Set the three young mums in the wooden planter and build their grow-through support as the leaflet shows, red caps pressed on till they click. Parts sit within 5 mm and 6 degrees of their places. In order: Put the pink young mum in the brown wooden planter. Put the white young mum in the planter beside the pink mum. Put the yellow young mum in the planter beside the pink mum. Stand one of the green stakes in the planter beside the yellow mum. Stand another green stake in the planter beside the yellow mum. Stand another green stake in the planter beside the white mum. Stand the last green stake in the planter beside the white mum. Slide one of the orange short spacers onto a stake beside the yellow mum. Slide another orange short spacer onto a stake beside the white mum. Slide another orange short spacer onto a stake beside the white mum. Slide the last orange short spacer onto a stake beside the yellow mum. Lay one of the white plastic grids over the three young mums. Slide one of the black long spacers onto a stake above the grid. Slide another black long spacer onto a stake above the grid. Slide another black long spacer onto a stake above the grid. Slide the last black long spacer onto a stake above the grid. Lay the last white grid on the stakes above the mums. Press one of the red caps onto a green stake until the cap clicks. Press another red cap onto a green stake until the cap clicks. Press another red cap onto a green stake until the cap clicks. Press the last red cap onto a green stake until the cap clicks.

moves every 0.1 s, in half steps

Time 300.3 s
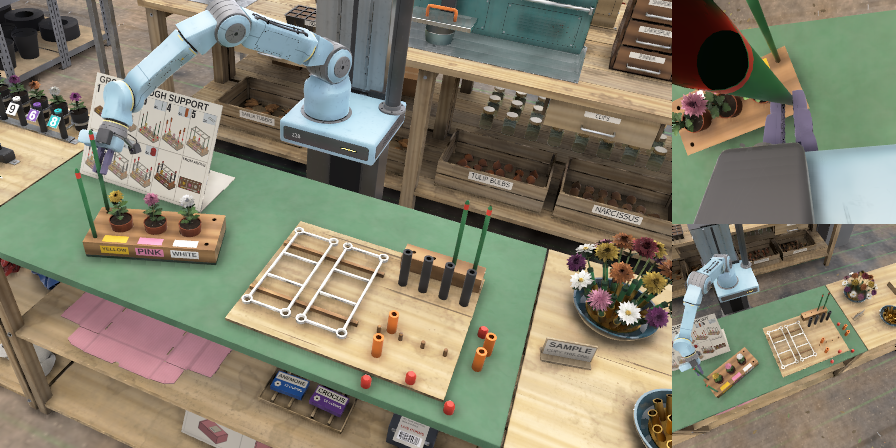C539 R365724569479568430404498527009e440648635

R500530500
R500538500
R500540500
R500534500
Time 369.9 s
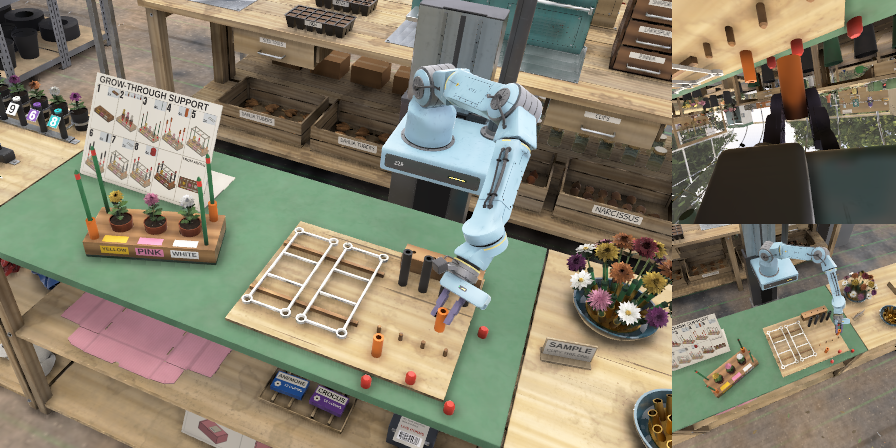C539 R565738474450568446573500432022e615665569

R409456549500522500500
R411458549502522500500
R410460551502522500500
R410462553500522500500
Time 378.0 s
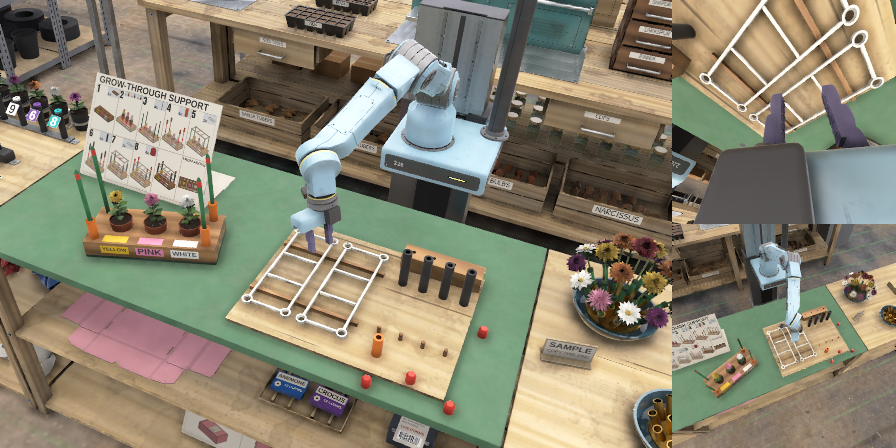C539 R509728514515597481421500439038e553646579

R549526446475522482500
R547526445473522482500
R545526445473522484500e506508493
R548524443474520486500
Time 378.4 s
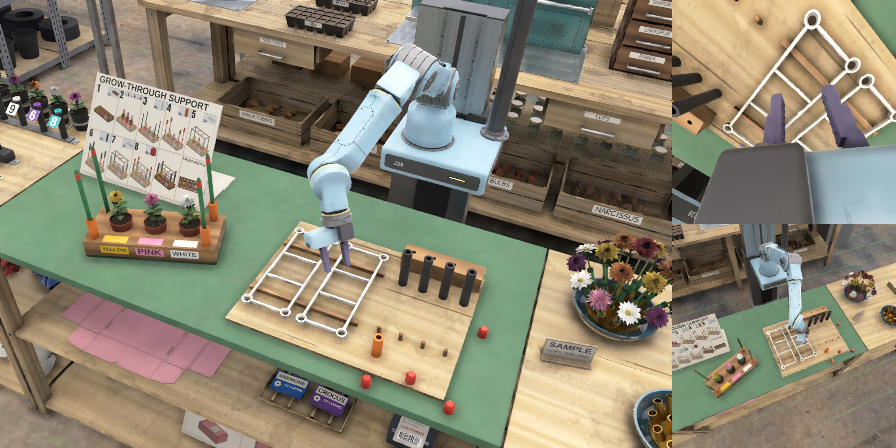C539 R520733501522589460412500453038e554648577

R548526441472520487500
R544526442472522487500
R542524442472522487500
R544526440472520489500
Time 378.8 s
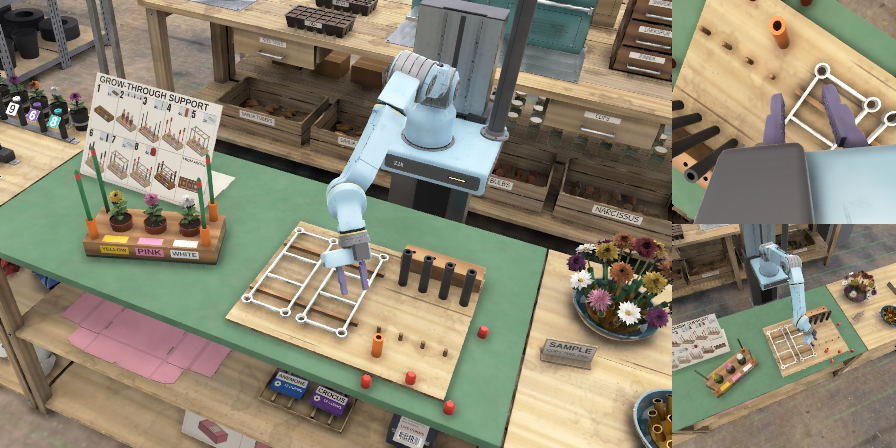C539 R530739488522576439406500467038e553651576

R544528440477518493500
R542528444482514496500e509534479
R535520455488508497500e513530480
R523514470
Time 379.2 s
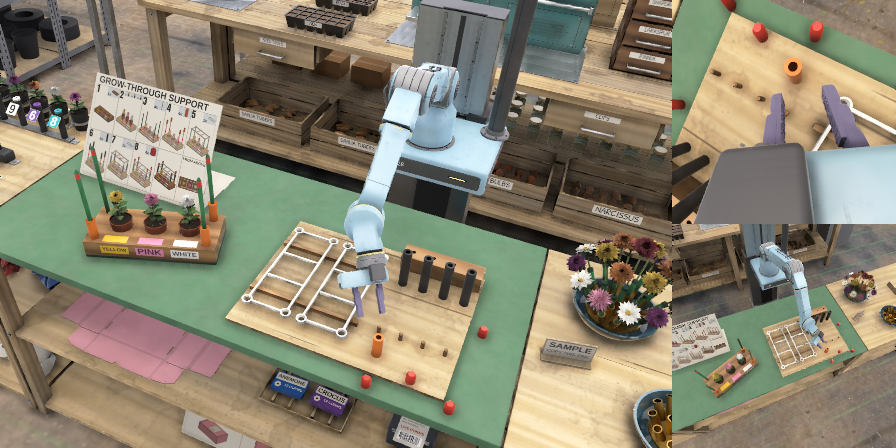C539 R538744477518568429403500475038e554657572

R509506486
R503502495
hold
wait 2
R501506496
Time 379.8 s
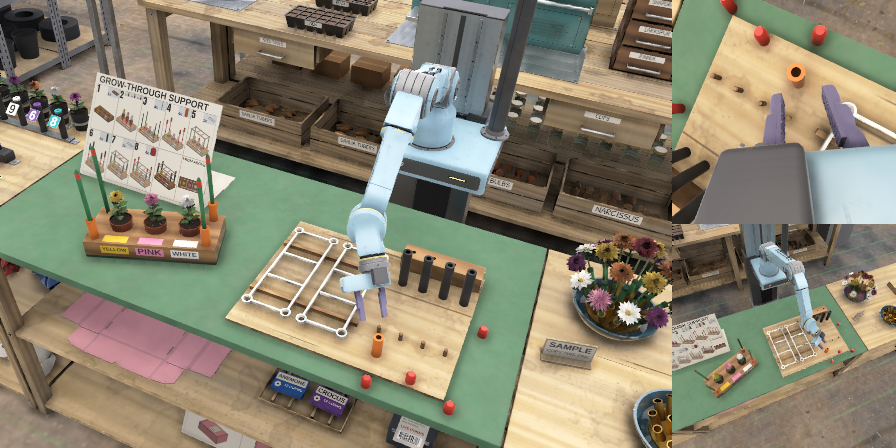C539 R539745476518568429403500475038e555659571

R503516488500500502500
R505530477
R505536468500500502500
R506536466
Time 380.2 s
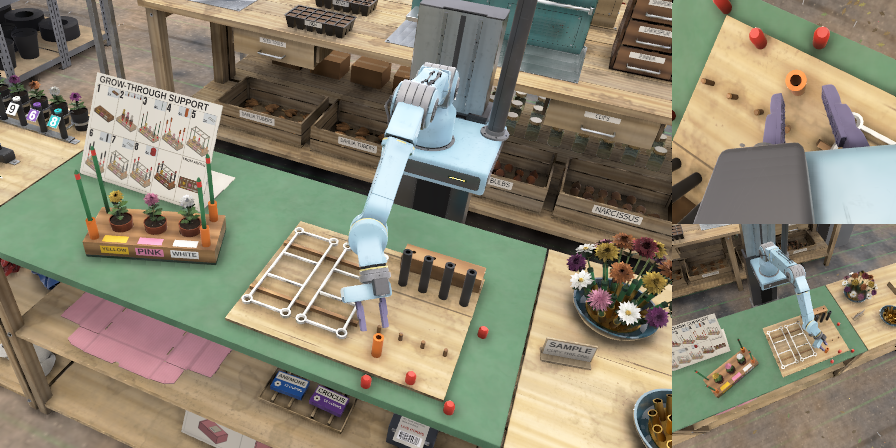C539 R540750472518568429403499475038e556666568

R507530471
R503520480
R499512487
R497504493
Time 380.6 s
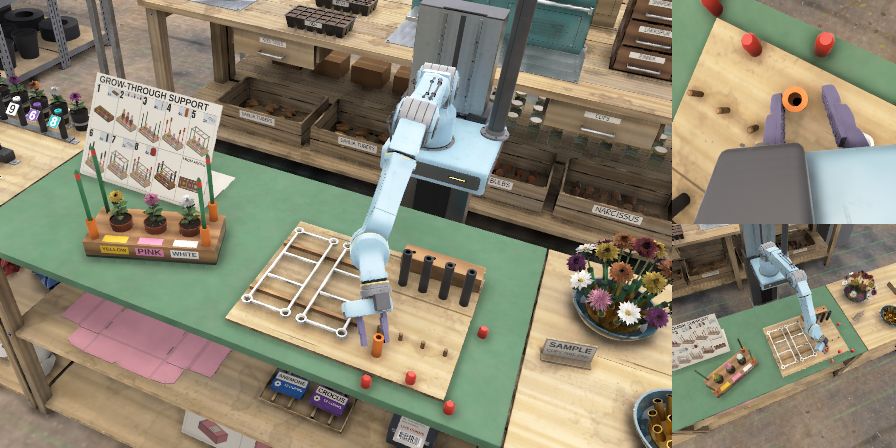C539 R540755467517568429403499475038e558674566

hold
hold
R500500500502500500462
hold
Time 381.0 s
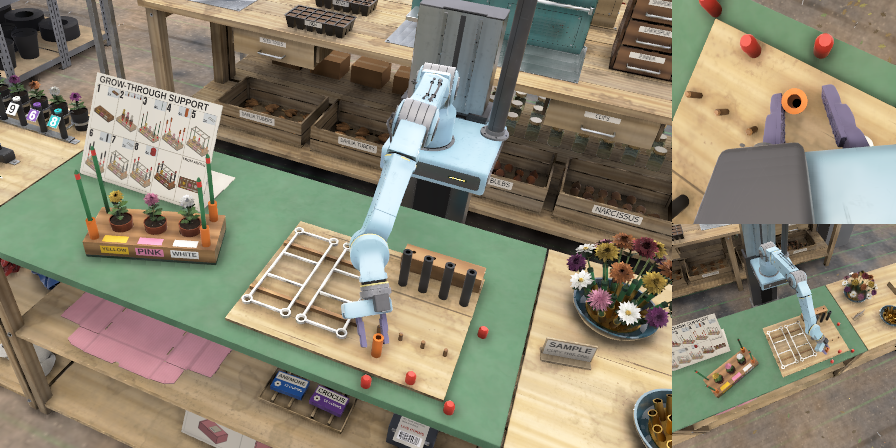C539 R540755467517569429403499475038e558675565

hold
hold
hold
hold
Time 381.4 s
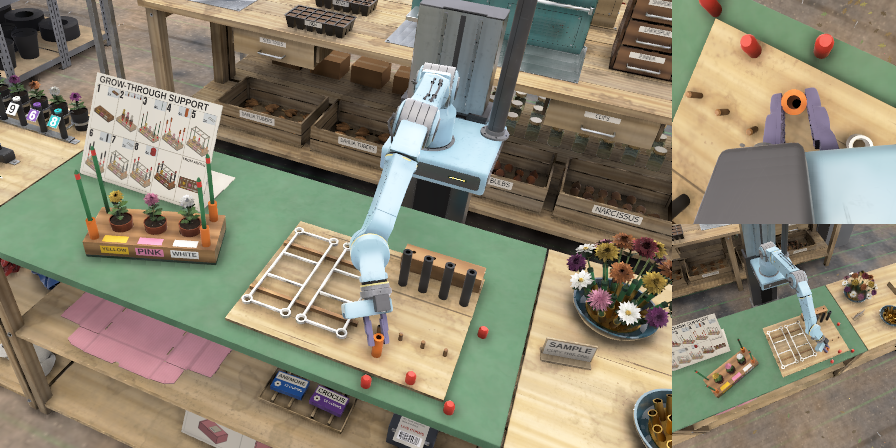C539 R540755467517569430403499475021e558675565

hold
R500496500
R500488500
R500478500
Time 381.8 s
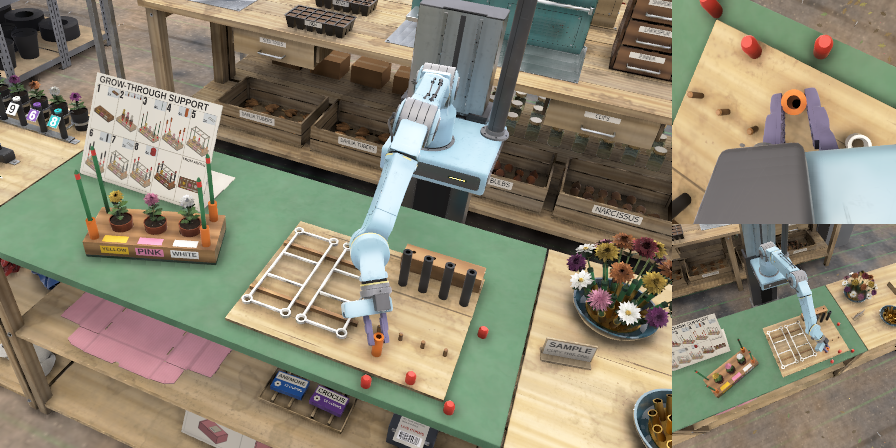C539 R540754467517569430403499475021e558674565

R500472500
R500476500
R500484500
hold
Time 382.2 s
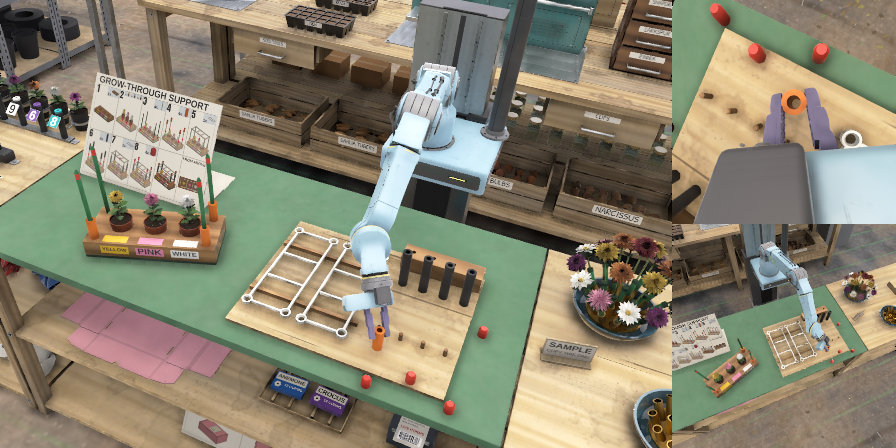C539 R540749467517569430403499475021e559671566

hold
hold
R493494505
R483486512
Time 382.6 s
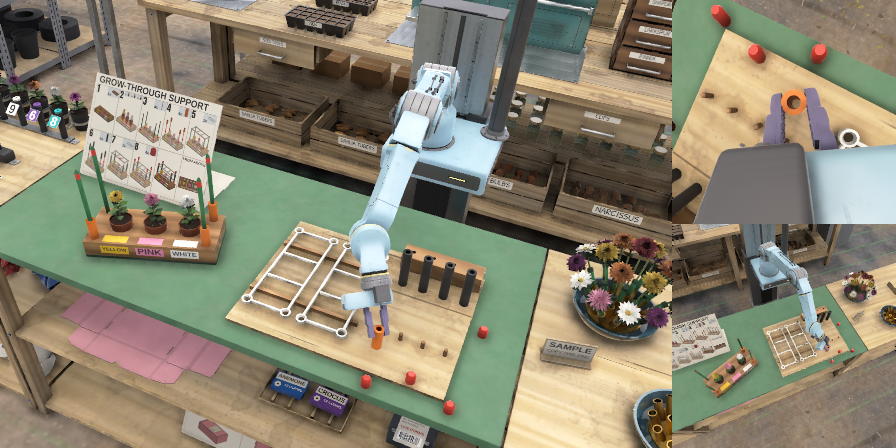C539 R539748467517569430403499475021e559670566

R468472525498502500500
R455462537
R442450546500504500500
R435446553502506500500
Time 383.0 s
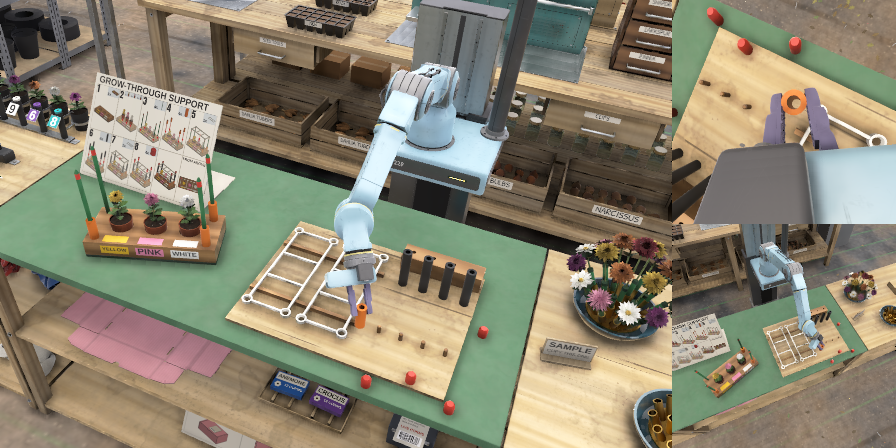C539 R528739476515568429402499478021e553660571

R432444554500508500500e480444532
R431444552500508498500e482448535
R433442552500508498500
R431444552500508500500
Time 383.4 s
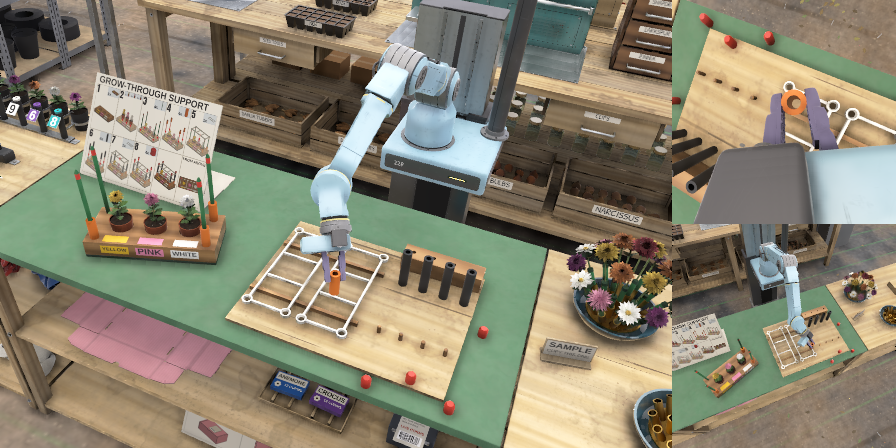C539 R513727488511568428401500484021e548648579

R431444552500506500500
R433444552500506500500
R432444554500508500500
R430442554500508500500
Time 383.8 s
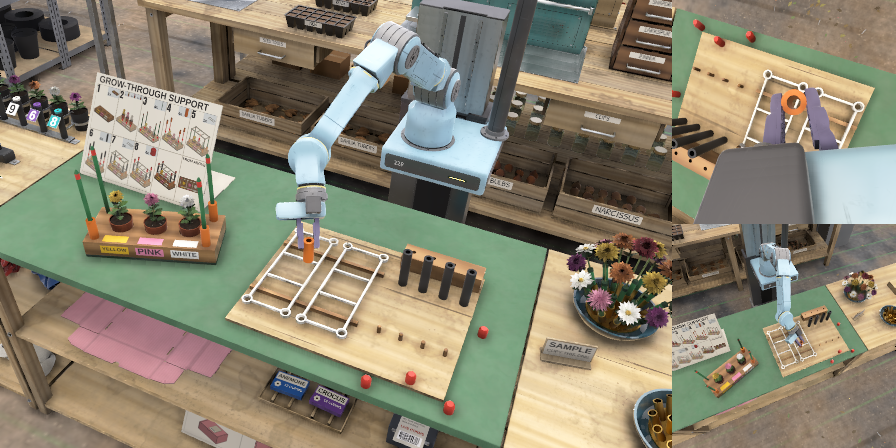C539 R499714499507568427401499490021e543639588

R431442552500508498500
R431444552500508498500e487476530
R433444552500506500500
R433442552500506500500
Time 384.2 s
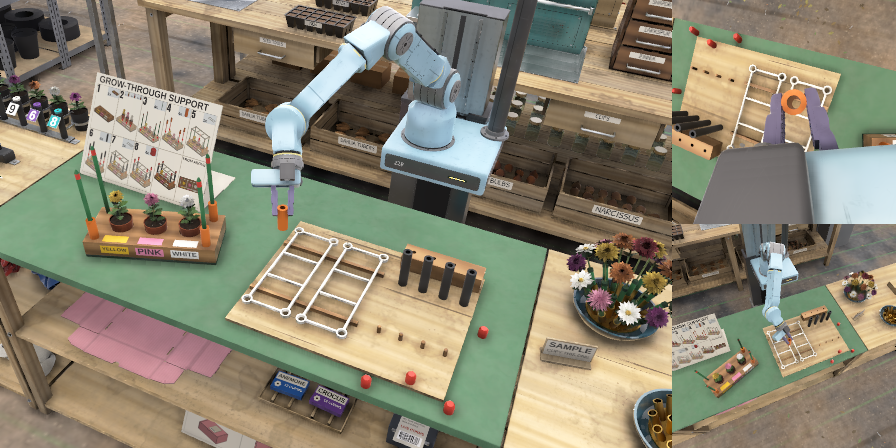C539 R484702511504568427400500495021e540634595

R430440554500508500500
R435442551500508500500
R440448548500506500500
R445454543500504500500
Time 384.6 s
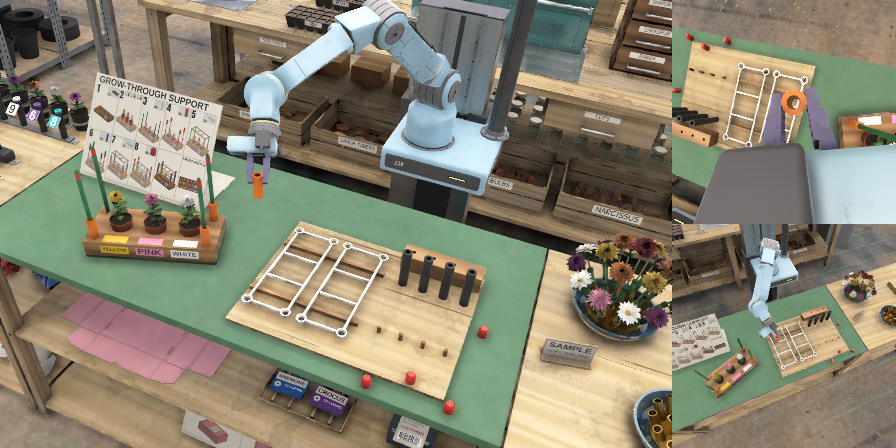C539 R470690522500568427400500500021e535630602

R460464530
R478478517
R490490510
hold
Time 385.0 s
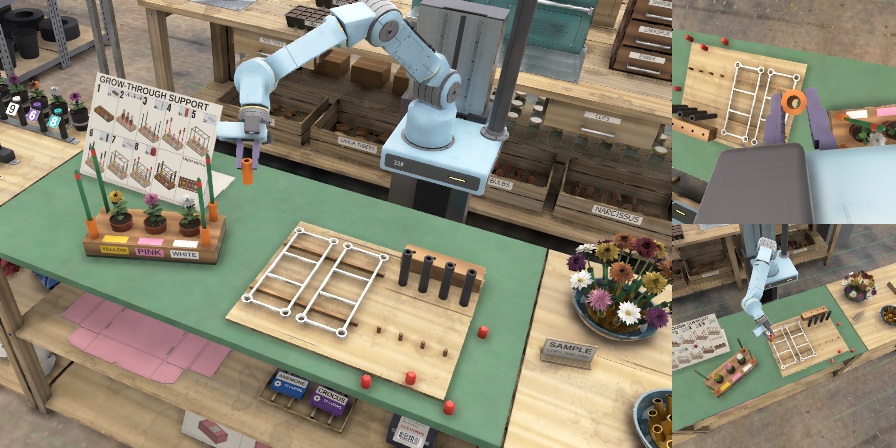C539 R465685526500568427400500501021e533630605

R500500500
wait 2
B500499500
B500495500
B500488500
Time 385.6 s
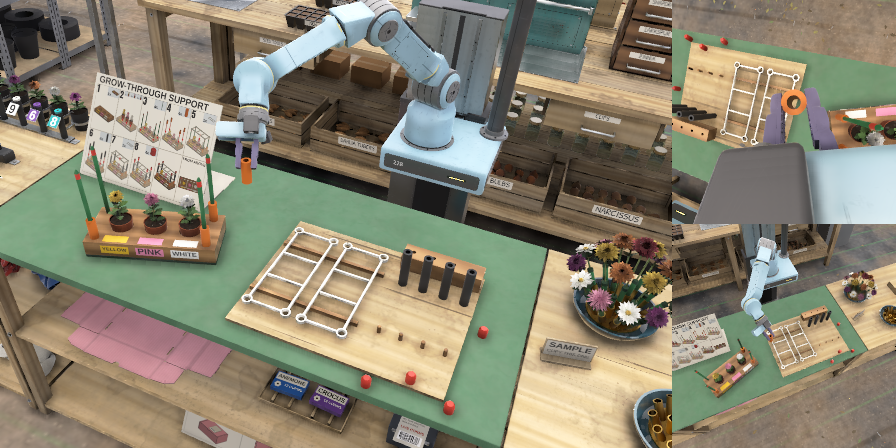C539 R464685526500568427400500501021e532630605

B500479500
B500469500
B500461500
B500454500
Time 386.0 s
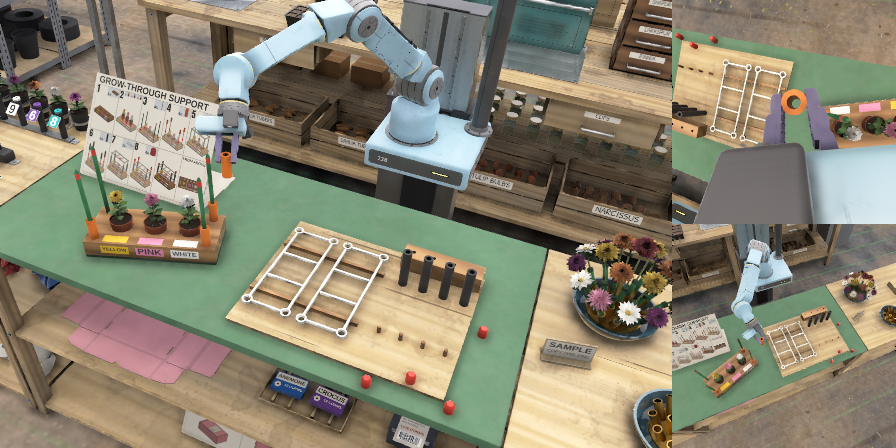C539 R451686532500568427400500501021e521630610

B500449500
B500443500
B500438500
B500436500
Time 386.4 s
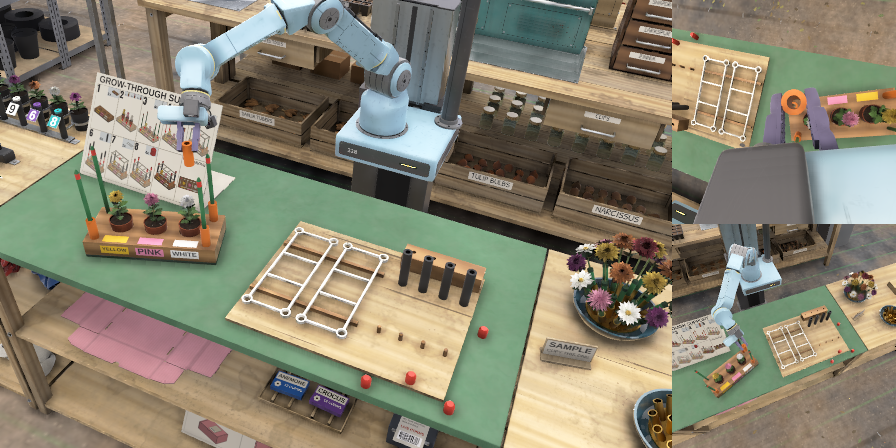C539 R427686542500568427400500501021e498630619

B500434500
B500433500
B499433500
B499435500
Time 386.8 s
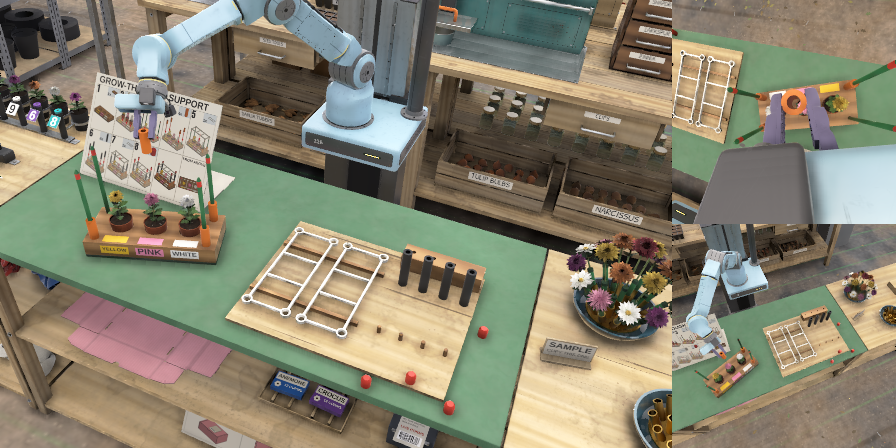C539 R401686554500568427400500501021e471630631

B500438500
B500443500
B500448500
B500453500
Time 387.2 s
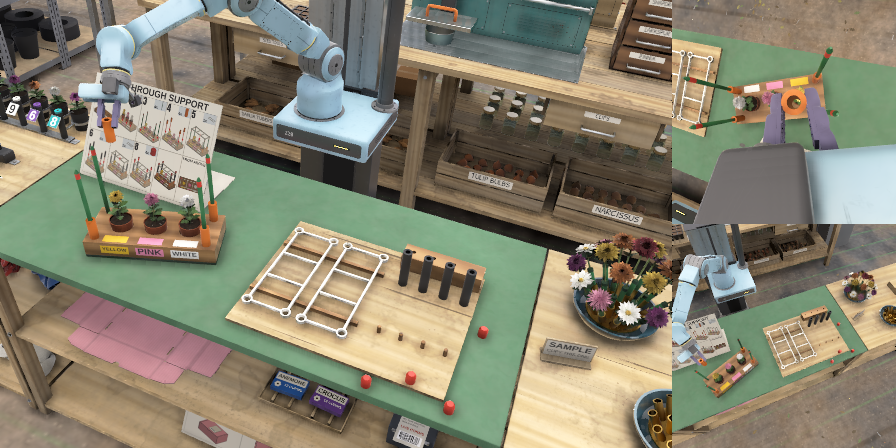C539 R378686563500568427400500501021e448630641

B500461500
B500468500
B500477500
B500486500
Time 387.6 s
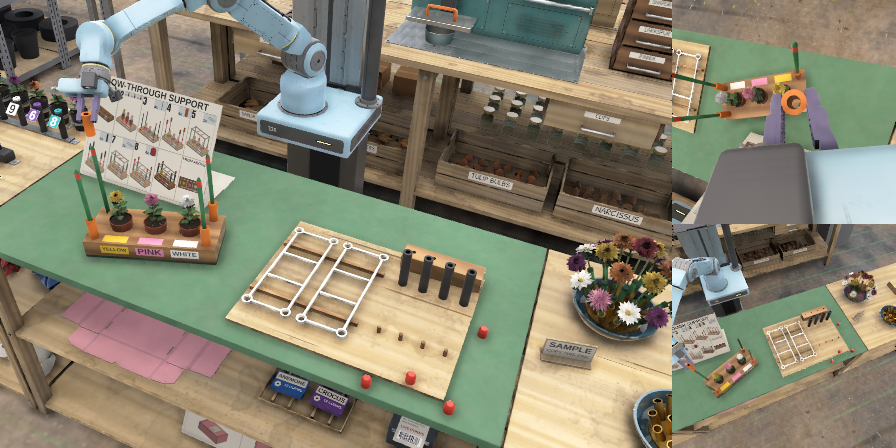C539 R366686568500568427400500501021e434630647

B500495500
hold
hold
hold
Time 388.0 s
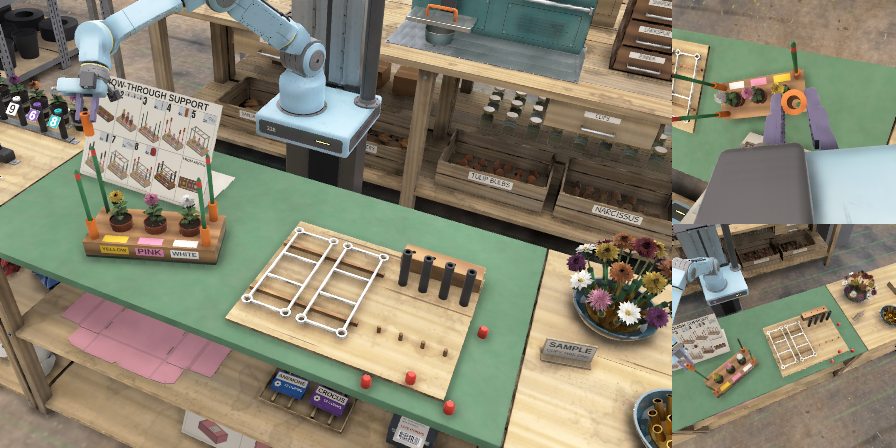C539 R366686568500568427400500501021e433630647

hold
R500512500
R500524500
R498534500
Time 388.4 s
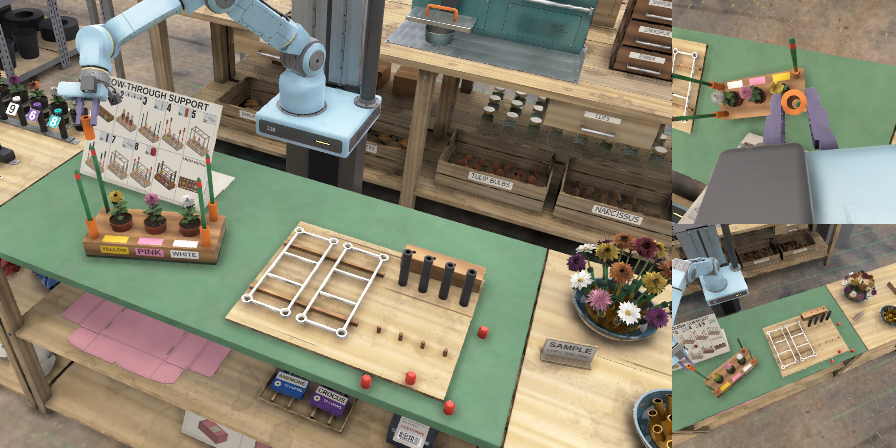C539 R366689568500568427400500501021e433630647

R498538500500502502500
R500538502
R500534500
R502538500
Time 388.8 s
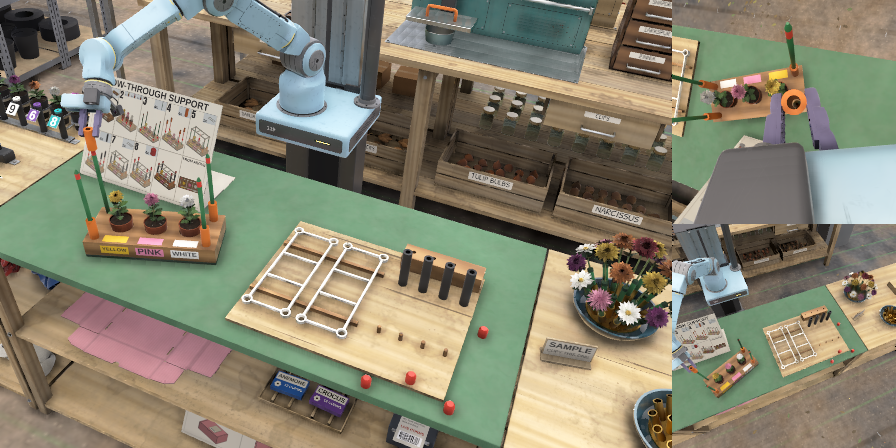C539 R365697568498568427400499501021e431632646

R504544499
R504556499
R504568499
R504576499
